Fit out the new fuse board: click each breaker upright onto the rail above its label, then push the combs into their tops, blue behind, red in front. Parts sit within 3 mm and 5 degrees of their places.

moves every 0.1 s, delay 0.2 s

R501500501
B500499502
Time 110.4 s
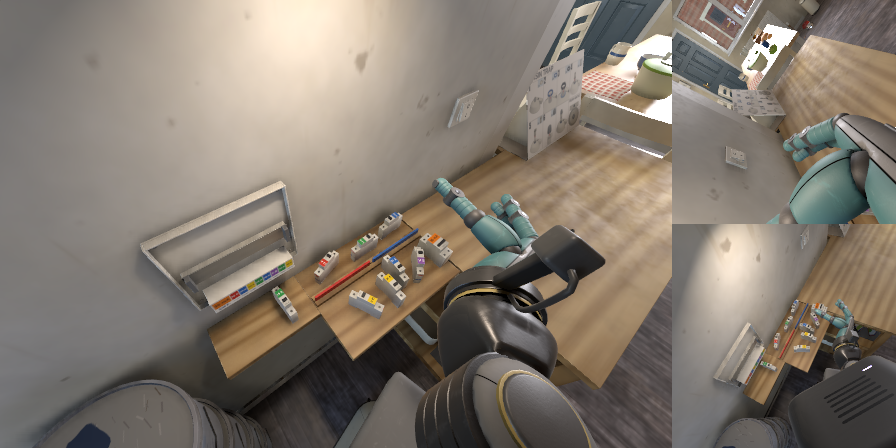C550 R538550303483498599589543516081t513490603i518589604m503590605e579559202 E538550

B499498508
B499496516
B498494524
B498492533
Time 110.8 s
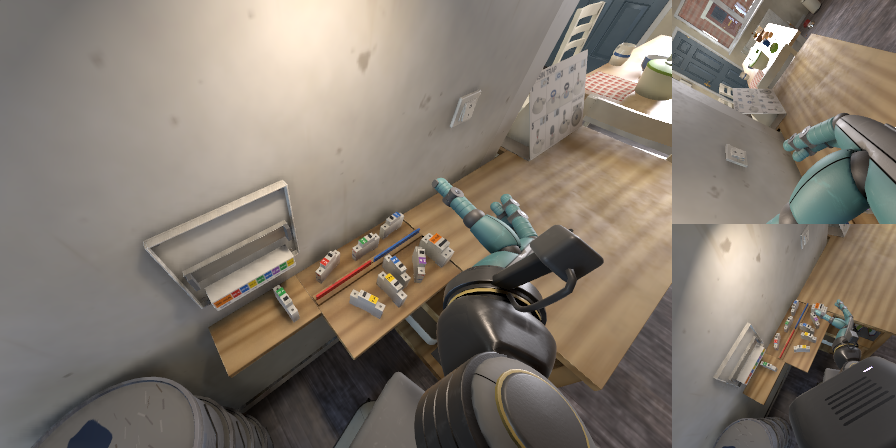C550 R538550303483498599589542516081t513490603i518589604m503590605e579558202 E538550

B497490541
B497488548
B497486555
B496484561
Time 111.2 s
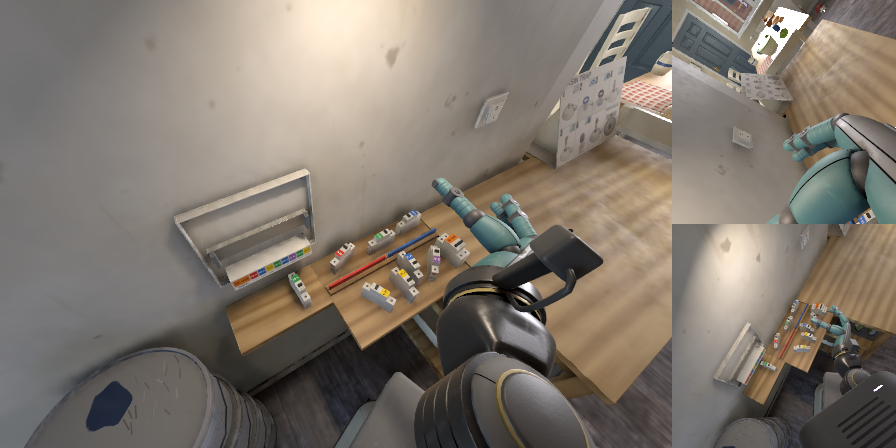C550 R538550303483498599589543516081t513490603i518589604m503590605e578558202 E538550

B496483567
B495481572
B496480577
B495479581
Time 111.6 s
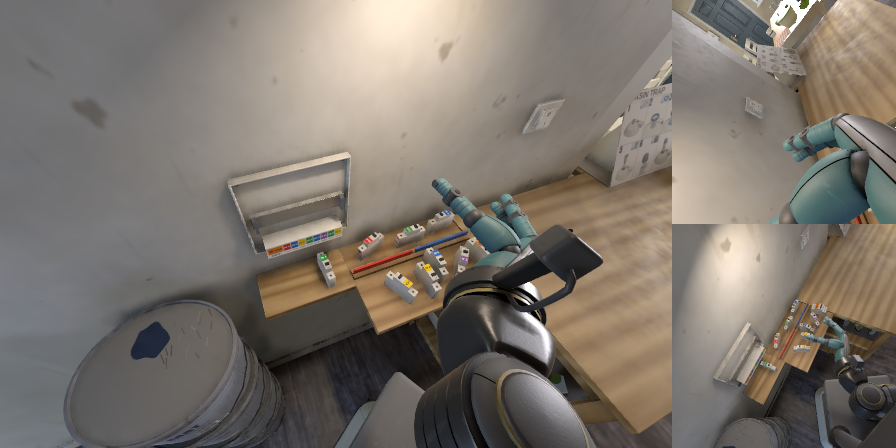C551 R538550303483498599589543516081t513490603i518589604m503590605e578558202 E538550

B496479584
B495478587
B495478588
B495477589
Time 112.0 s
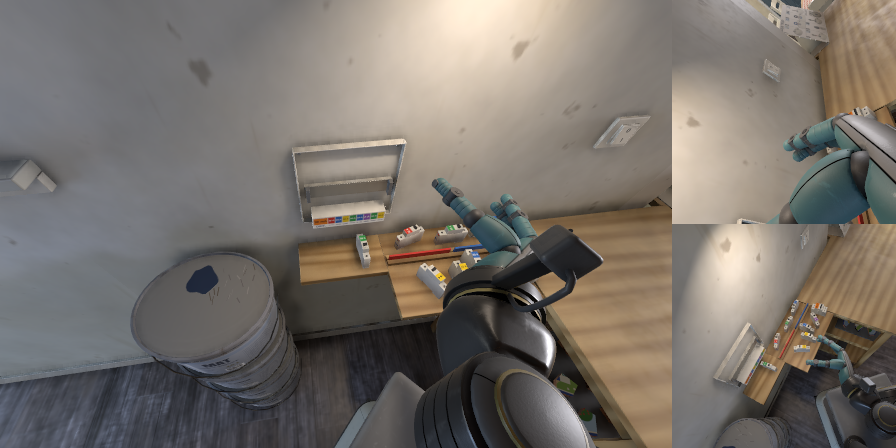C550 R538550303483498599589543516081t513490603i518589604m503590605e579558202 E538550

B495477588
B495477587
B495478586
B496479584
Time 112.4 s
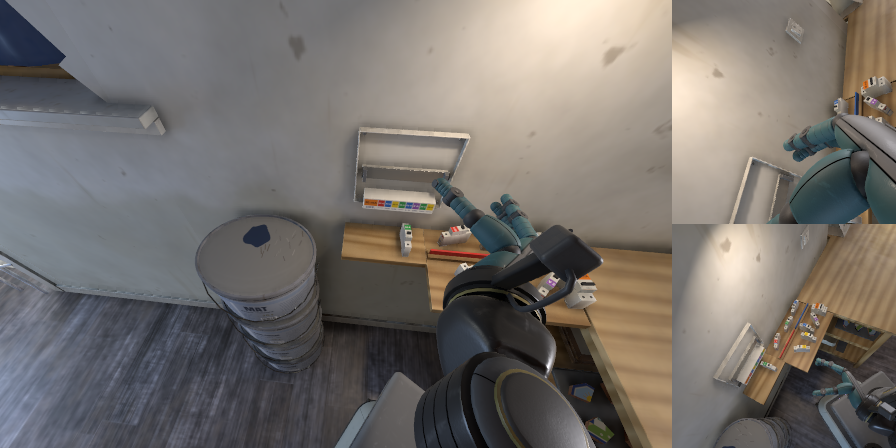C550 R538550303483498599589543516081t513490603i518589604m503590605e578559202 E538550

B496480580
B496481575
B496482570
B496484565
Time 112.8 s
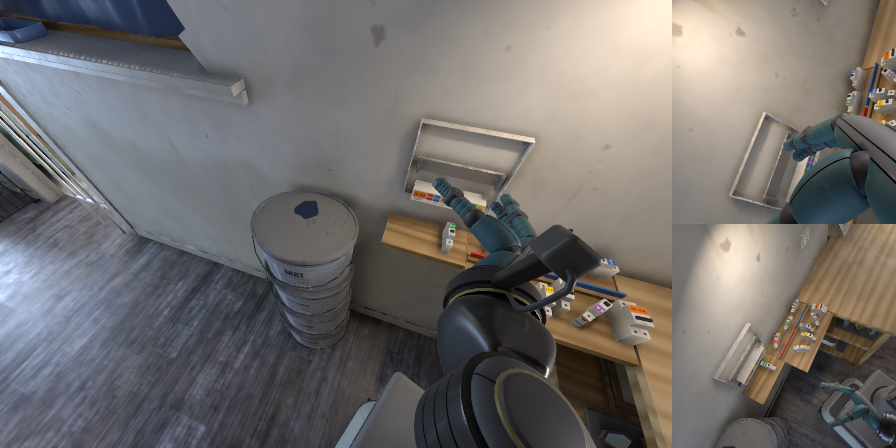C550 R538550303483498599589543516081t513490603i518589604m503590605e579559202 E538550

B496485560
B496487553
B497488546
B498490538
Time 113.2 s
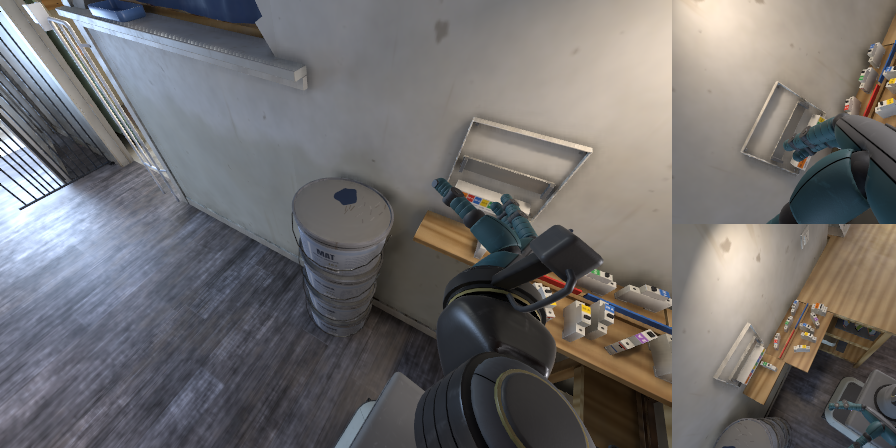C550 R538550303483498599589543516081t513490603i518589604m503590605e579559202 E538550

B498492530
B498495522
B499497513
hold
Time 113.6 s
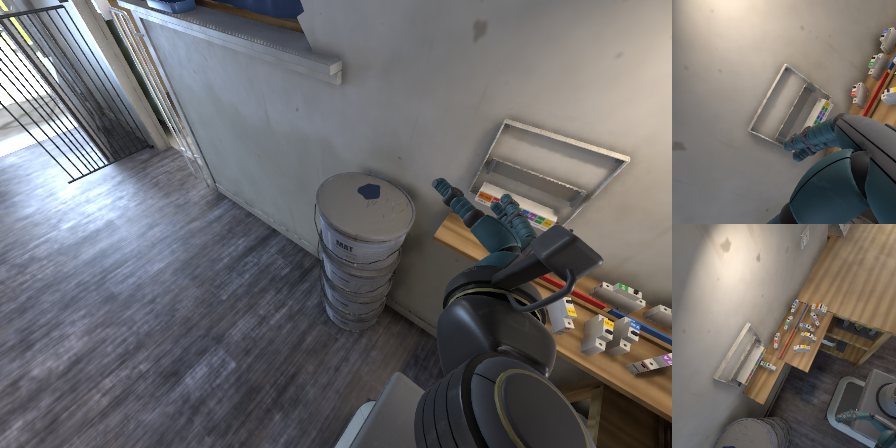C550 R538550303483498599589543516081t513490603i518589604m503590605e579559202 E538550

hold
hold
hold
hold
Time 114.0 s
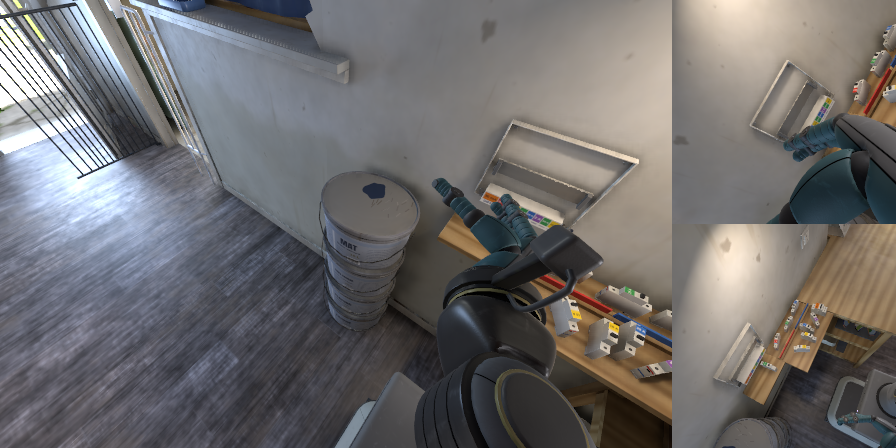C550 R538550303483498599589543516081t513490603i518589604m503590605e579559202 E538550

E491498
E468493
E435486
E400478
E374473
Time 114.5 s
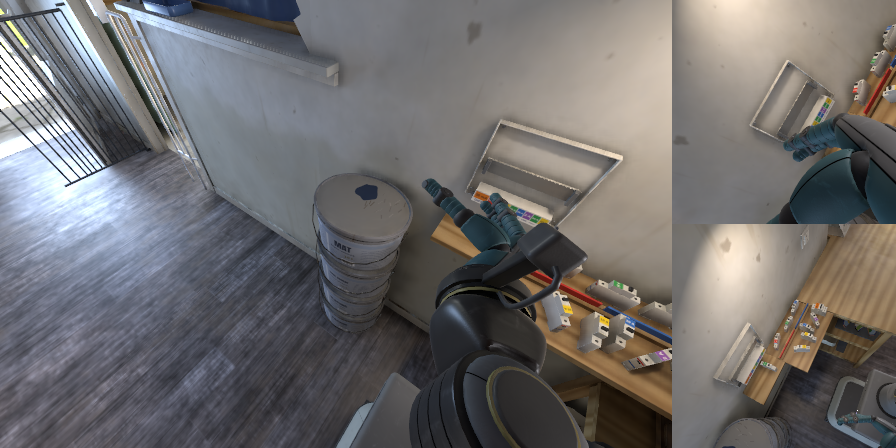C549 R527551307469498595586543529081t513490603i518589604m503590605e583559213 E530549

E360470
E361470
E377473
E406479
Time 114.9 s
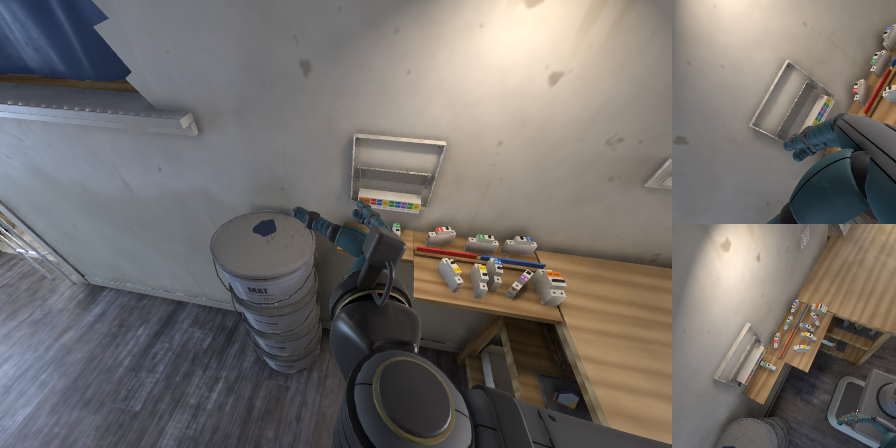C543 R489553310428498569562543566081t513490603i518589604m503590605e581561253 E502543

E443488
hold
hold
hold
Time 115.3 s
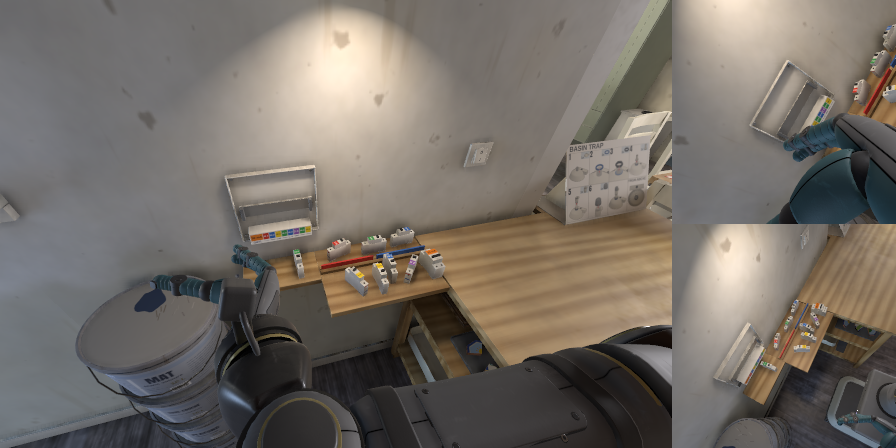C539 R464554301410498543538543582081t513490603i518589604m503590605e570563276 E483539

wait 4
R498501504501501499500
R494504511502502496500
R488510522505504492500e487490499
R482517535508507486500e479485499
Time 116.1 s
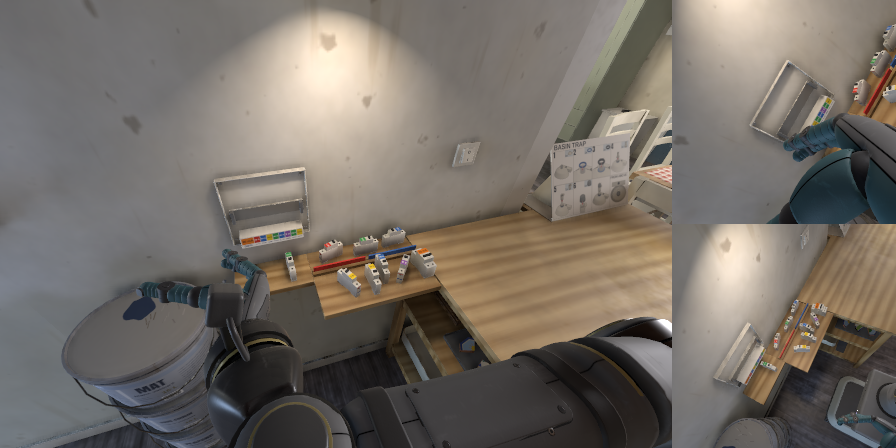C538 R463555301409498542538542583081t513490603i518589604m503590605e569562276 E483538

R478525548512509481500e469481499
R476533560516511474500e460478498
R477541570519512468500e452477497
R481549579522513462500e443477497
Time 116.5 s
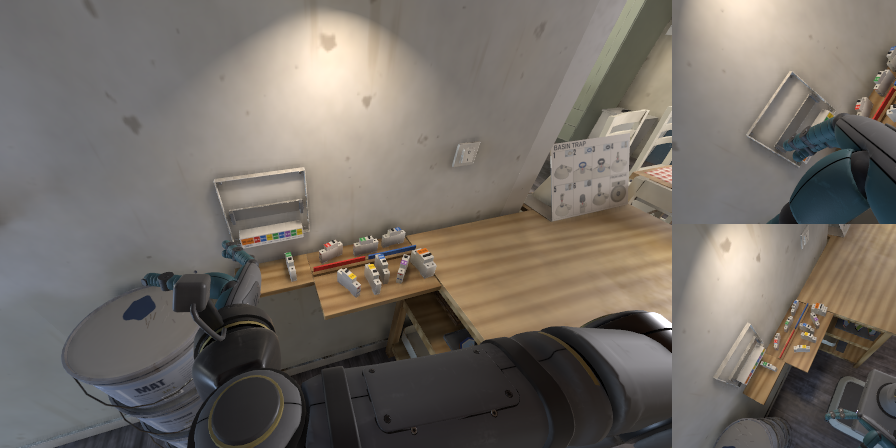C538 R458560311413507549549528583081t513490603i518589604m503590605e561557276 E483538

R488556585524513456500e436479497
R498561589526513450500e430484497
R510562590527512445500e426490498
R523561588527511440500
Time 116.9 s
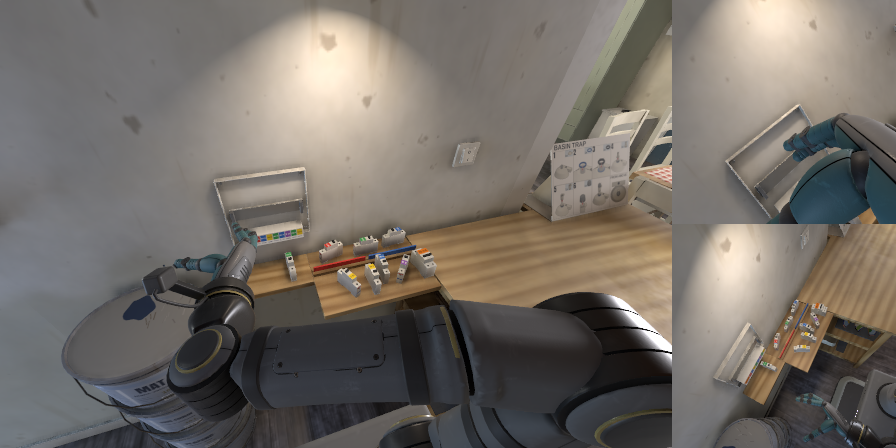C539 R452578339430529566563480575081t513490603i518589604m503590605e543550275 E483538

R534557583525509437500
R544550576522508435500e428509501
R551543568519508435500e431514502
R555533559517507437500e436518501
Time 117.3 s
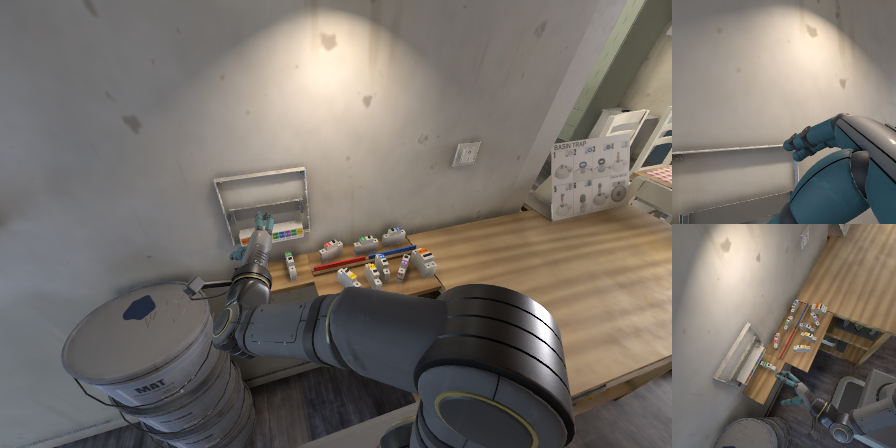C539 R459594362458542581544432558081t513490603i518589604m503590605e520550275 E483538

R556523549515507440500e442521501
R554515540512507445500e450522502
R548508531509506452500e459522502
R541503524506506460500e467519502
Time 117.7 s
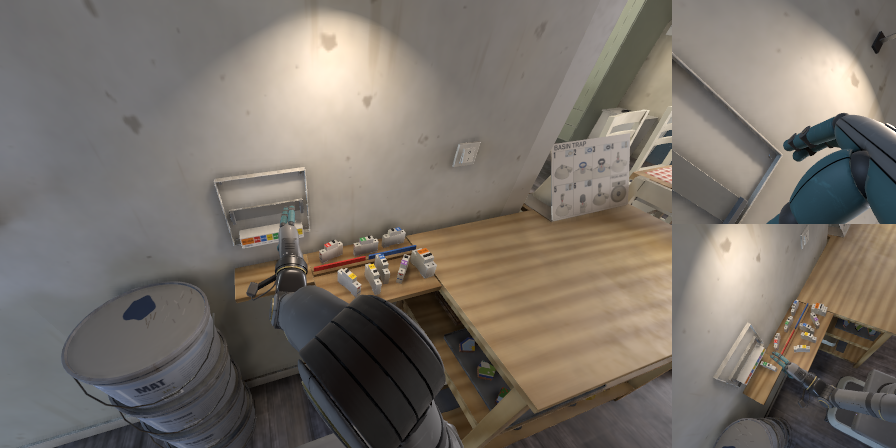C539 R476605381494542590493409542081t513490603i518589604m503590605e501556275 E483538

R532500517504505469500e475516501
R523499511503503479500e483512501
R514499506502502488500
hold
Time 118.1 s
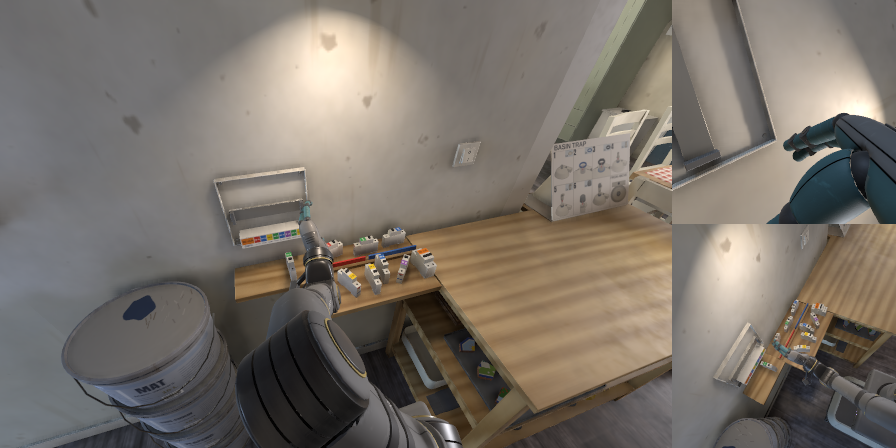C539 R489606388516533593458417537081t513490603i518589604m503590605e492561276 E483538

hold
R501500501
hold
hold
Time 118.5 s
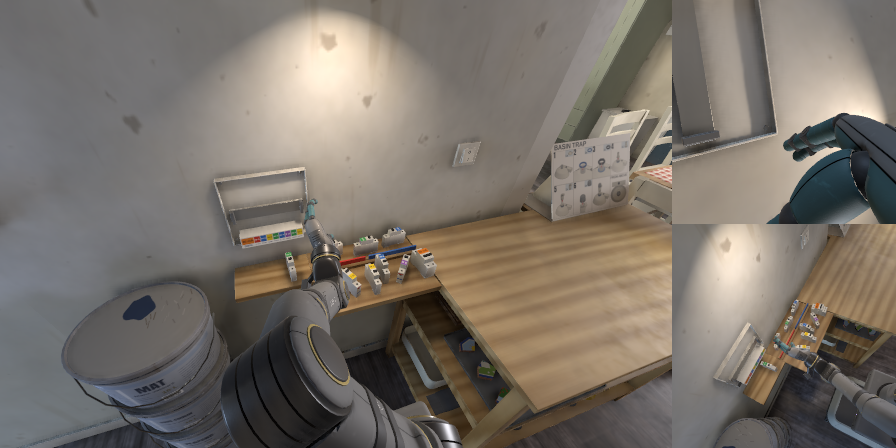C539 R492606389519531593452420536081t513490603i518589604m503590605e491562276 E483538

R509504500496498501500t500504501i500497501m500496500
R518509500493496503500t500509501i500491501m500491500
R530516502489494505500t500511501i500489501m500488500
R538521506486492506500t500506500i500490500m500489500
R546526509484492505500t500504500i500497500m500495500
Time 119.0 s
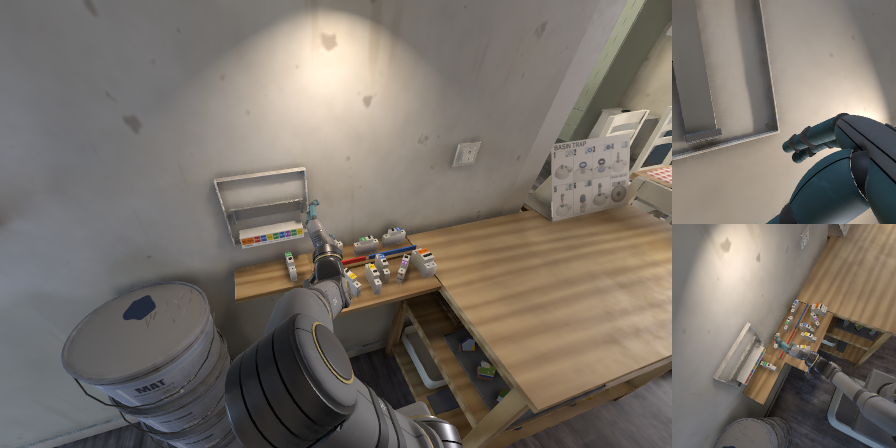C539 R495608389516536592452421539070t513498605i518580606m503581605e494560277 E483538

R553529511482492504500t500501500i500501500m500499500
R558530512481494502500t500512500i500494500m500497500
R562530513481495501500t500502500i500499500m500499500e515504537
R563529512481497499500t500508500i500495500m500496500e513508537
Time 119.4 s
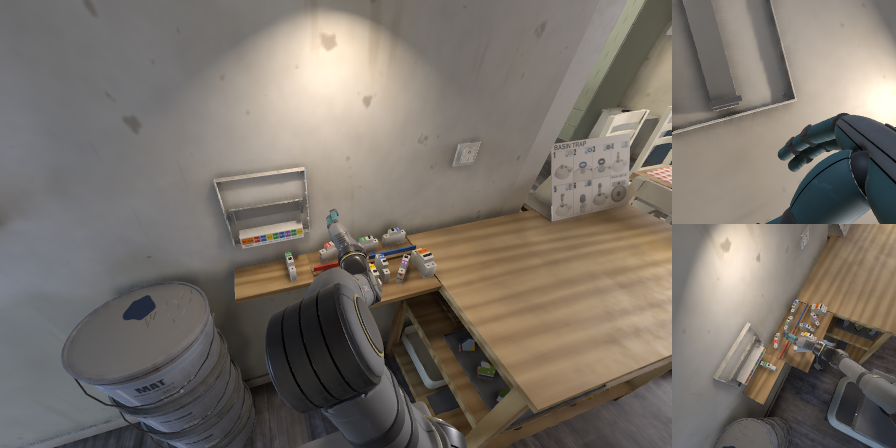C539 R508616392507550586452426547063t513501605i518577606m503576605e501558287 E483538

R564528512480499497500t500497500i500501500m499500500e511511537
R565526512479501495500m500501500e512511534
R565525512479503493500m500501500e512513533
R564523512479506491500e511514531
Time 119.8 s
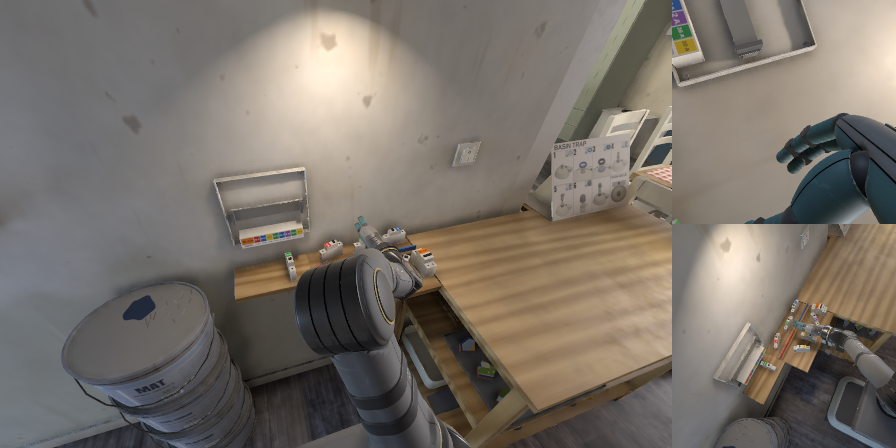C539 R527625395505566575450437559054t513507605i518573606m503574605e505561298 E483538

R561522512479508490500e510515528
R556520511479509490500e508515526
R551519511479510490500e506516524
R544518511480511490500
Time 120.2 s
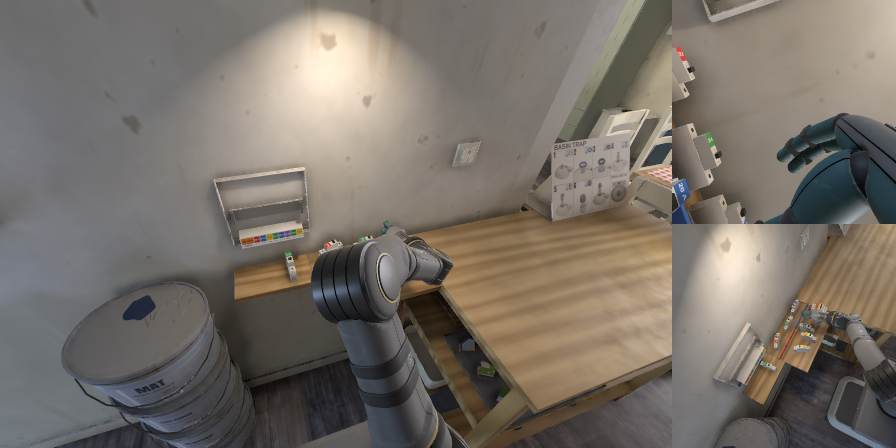C539 R546633398515580558449456574058t513504605i518574606m503575605e508565307 E483538

R538518511481512490500
R530517510481513490500
R523515509482512490500
R514510506487509493500
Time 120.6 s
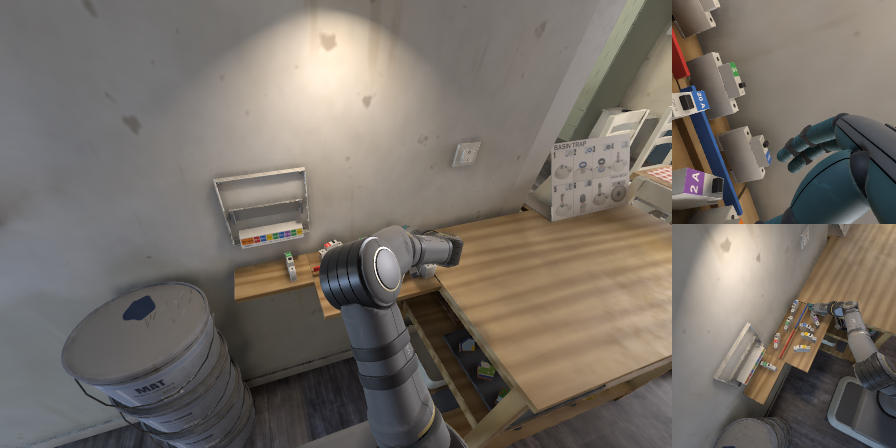C539 R561640401531589534456482588058t513504605i518574606m503575605e509570314 E483538

hold
R503502501497503498500
hold
hold
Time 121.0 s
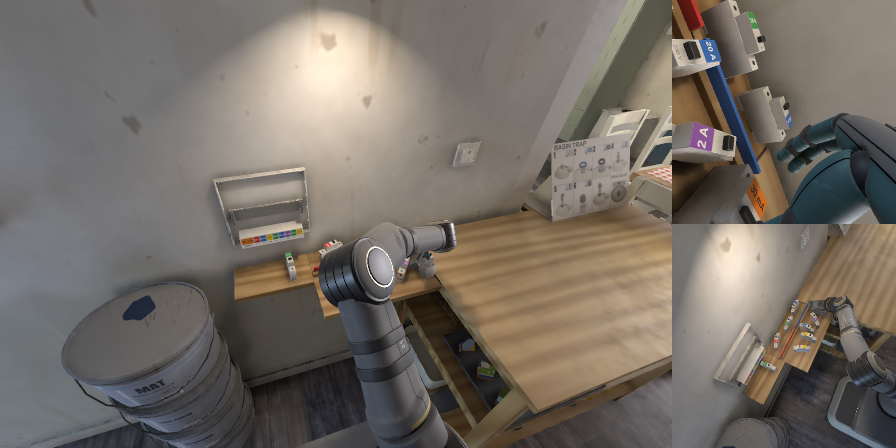C539 R565643402538590521462494592058t513504605i518574606m503575605e508574317 E483538

hold
R504506502
R508513504501500500500
R512520506
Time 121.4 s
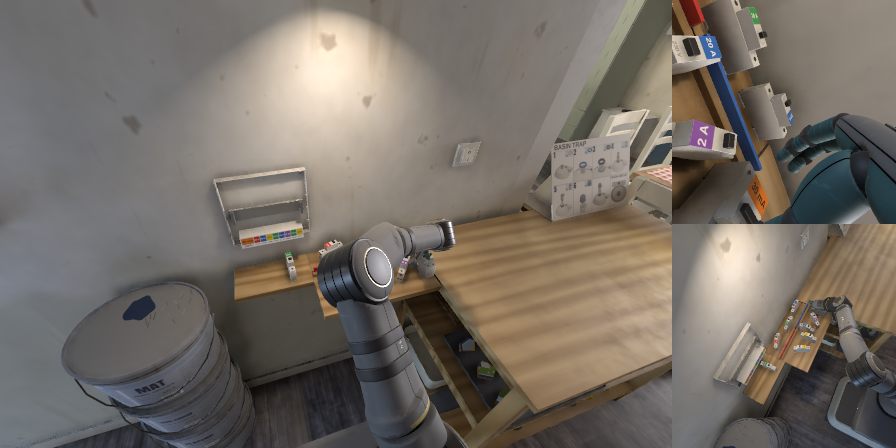C539 R565643402539590521463495593058t513504605i518574606m503575605e508574317 E483538

R513523506t500502500i500499500m500498500
R511521506m500499500
R509517504t500507500i500496500m500497500
Rt500499500i500501500m500499500
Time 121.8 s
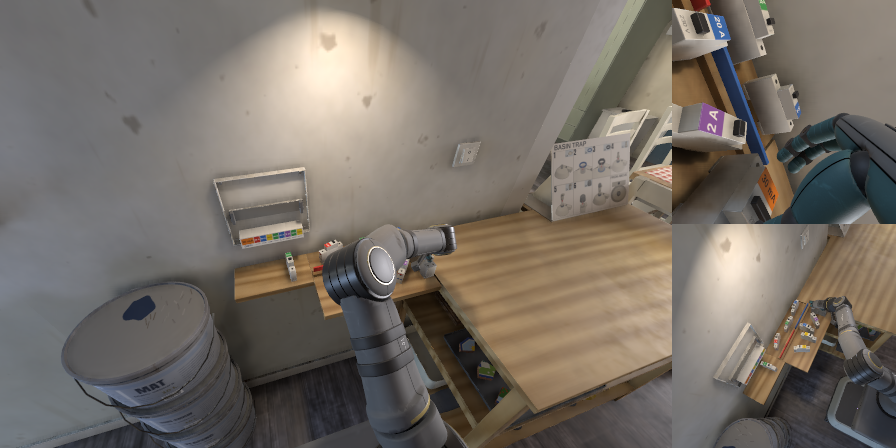C539 R568648404539590521463494593057t513505605i518574606m503574605e511578321 E483538

R503505501t500504500i500498500m500497500
Rt500499500i500499500m500499500
Rt500501500i500499500m500497500
Rt500503500i500496500m500495500
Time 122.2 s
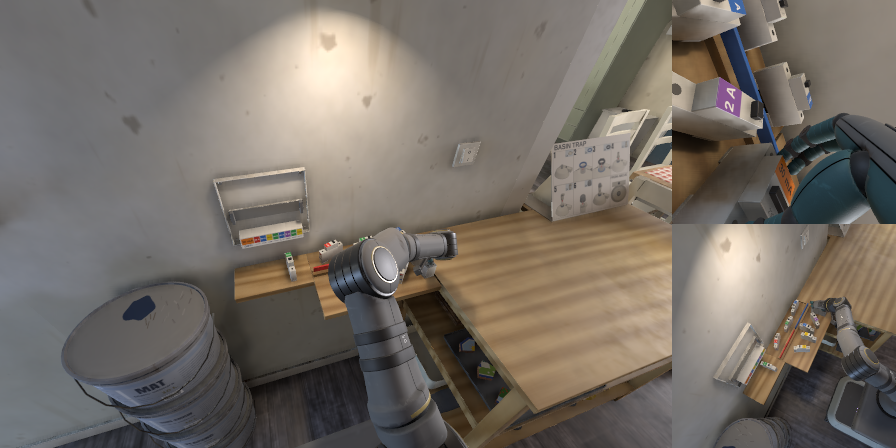C539 R570652405539590521463494593051t513508605i518572606m503571605e512579322 E483538

Rm500495500
Rt500503500i500496500m500495500
Rt500504500i500496500m500499500
Ri500495500
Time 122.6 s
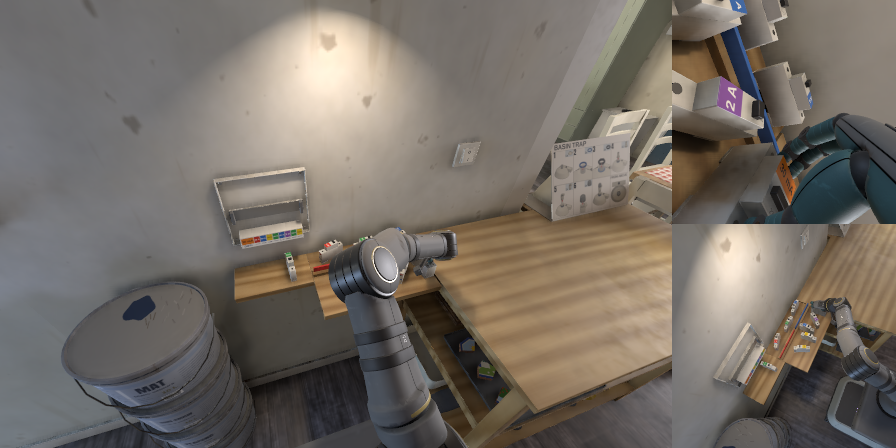C539 R570652405539590522463494593044t513510605i518568606m503567606e512579322 E483538

Rt500499500i500495500
Rt500502499i500498499m500498499
Rt500508499i500496499m500496499
Rt501515498i500493499m500495499
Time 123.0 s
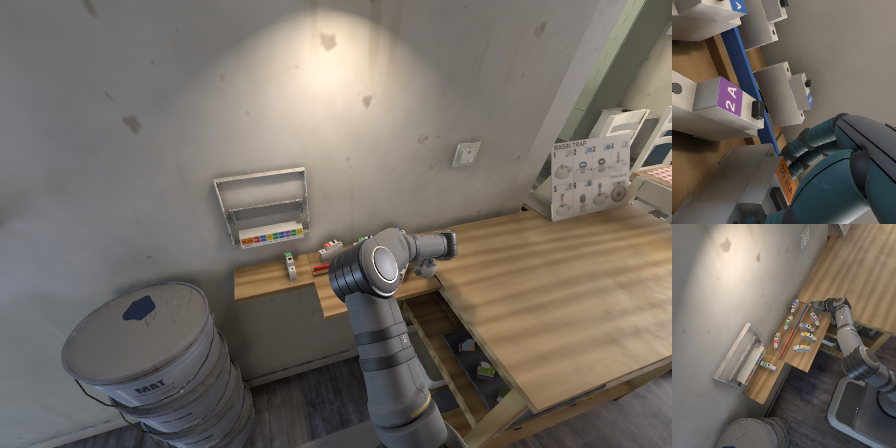C539 R570652405539590521463494593043t513510605i518565605m503566605e512579322 E483538

R500498500i500492499
R499489499504500500500t501515498i500491499m500494499e496496496
R498477498507499499500
R495463495512498499500
R493455493515498499500
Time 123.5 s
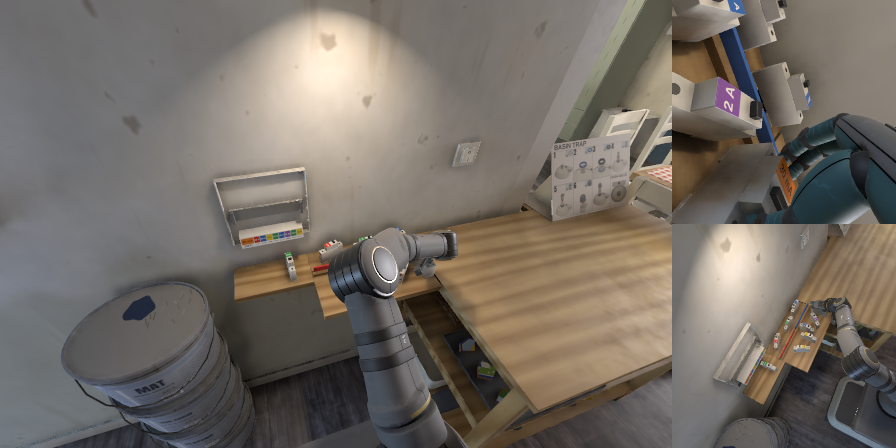C539 R570648404539588525462490592040t513512605i518565605m503565605e511578321 E483538

R493463494513498500500
hold
hold
hold
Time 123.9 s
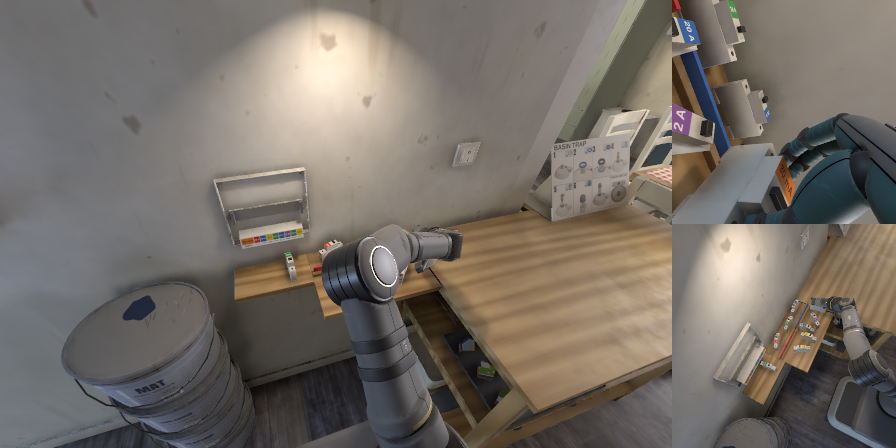C539 R568638403539584537460479589040t513512605i518565605m503565605e510572315 E483538

hold
hold
R490480494507499500500e492490485
R478462487515497499500e487479469
R463450481521496500500e481472455
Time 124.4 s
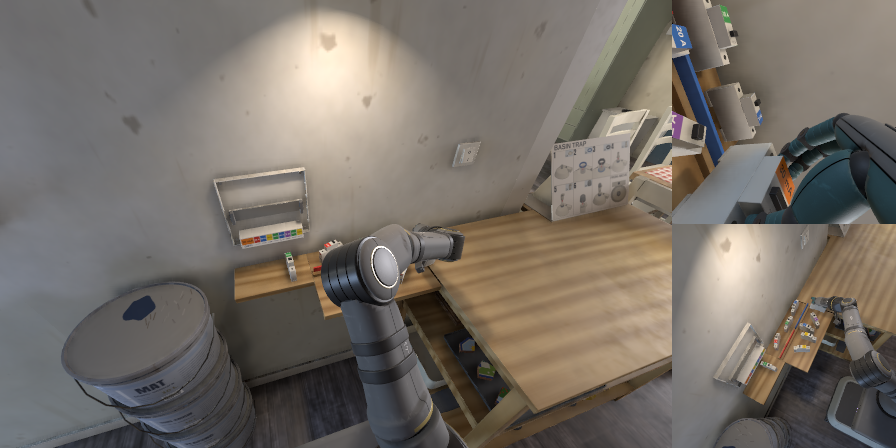C539 R568638403539584537460479589040t513512605i518565605m503565605e509571314 E483538

R454450477523495501500e480473448
R447457477523495502500e477479447
R441464477523495503500e474488449
R436472477522495504500e469497452
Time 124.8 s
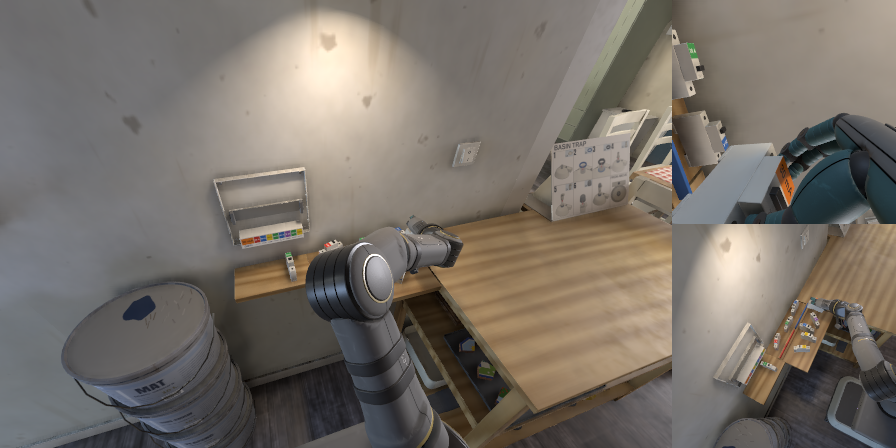C539 R555622398536573558456458580040t513512605i518564605m503565605e503563300 E483538

R433477478521495504500e465505454
R431482479520495505500e462513456
R429486481519496506500
R428490482518496507500
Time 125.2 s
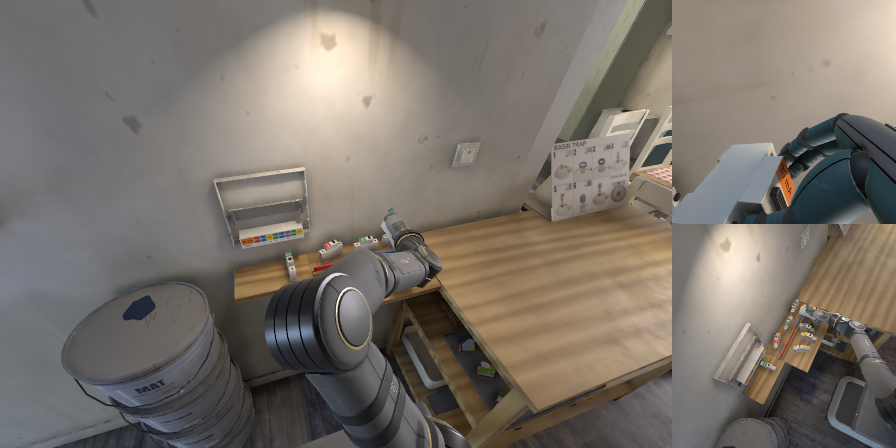C539 R537614392531561573455442568040t513512605i518564605m503565605e493563285 E483538

R428493482517497507500
R428496483517497508500
R427498483516497508500
R427500484516498509500
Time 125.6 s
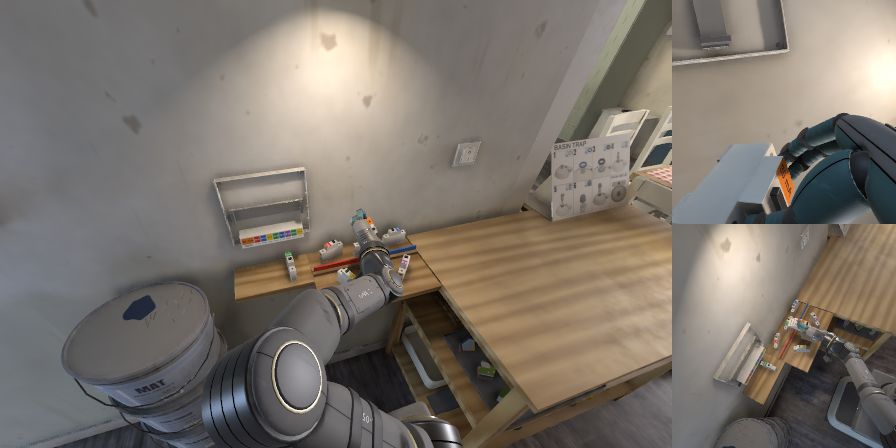C539 R512610386523546586457426552040t513512605i518564605m503565605e482570272 E483538

R427502485516498510500
R427504485516499511500
R427505485516499512500
R427506485517500513500
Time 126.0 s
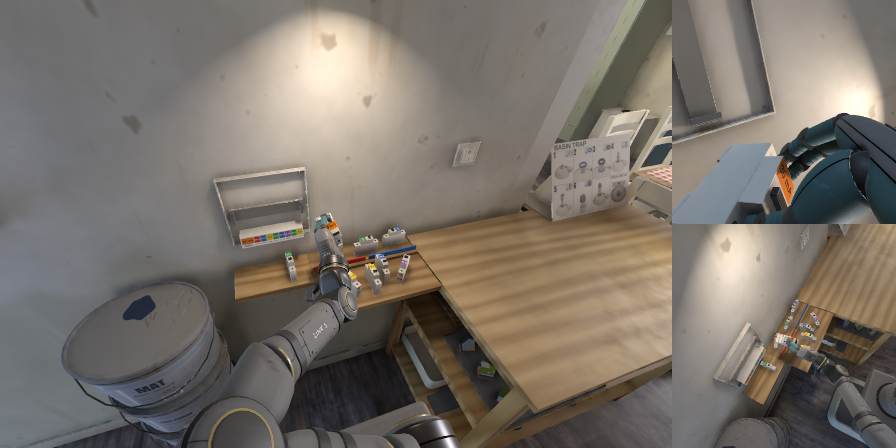C539 R489610381517533593464414537040t513512605i518564605m503565605e474582261 E483538

R429507485517500515500
R432507486517501515500
R438507488517501516500
R446507490517502516500
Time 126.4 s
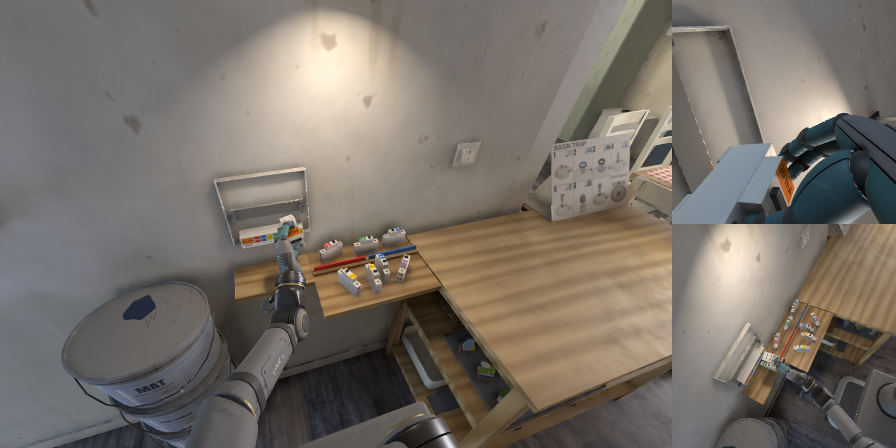C539 R466611377513517598477405520040t513512605i518564605m503565605e470594255 E483538

R453506492517503516500
R461505495516503515500
R469504498514503513500
R481503500509502509500
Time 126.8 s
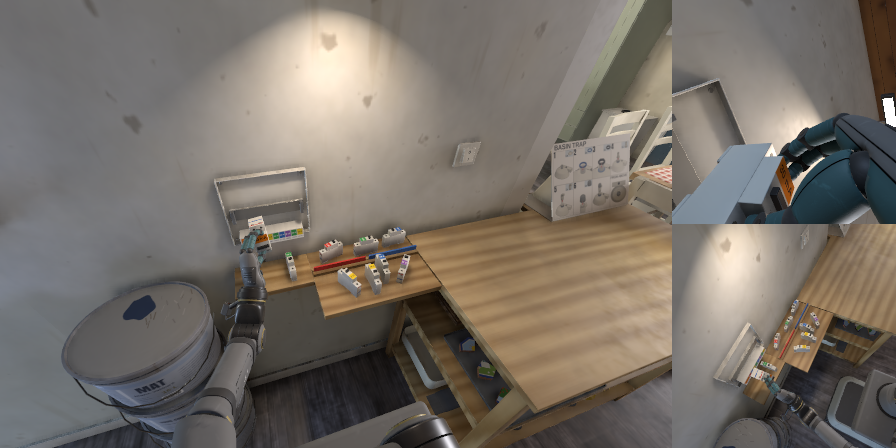C539 R450612374514502599493400503040t513512605i518564605m503565605e467602259 E483538

hold
R497500500
R500499500501500501500
hold
